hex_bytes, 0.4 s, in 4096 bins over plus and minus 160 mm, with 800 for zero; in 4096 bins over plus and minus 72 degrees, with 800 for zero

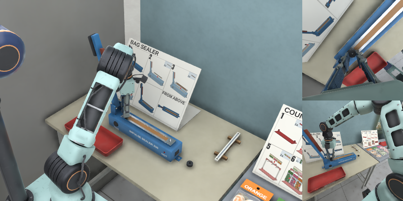R -98 1043 1242, -1 100 -2, 32 -2 -95, 24. Base. Camera 1143, 1 62 78, 100 -1 0

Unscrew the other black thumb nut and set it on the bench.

80A8037FC8027FF4A8E42800800800
